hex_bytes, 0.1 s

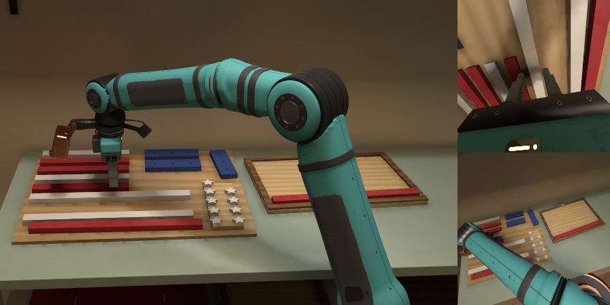R -253 752 1413, 3 100 0, 13 0 -99, 37. Camera 823, 2 43 90, 100 -5 0

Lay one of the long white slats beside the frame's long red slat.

7F6805832800800800A91
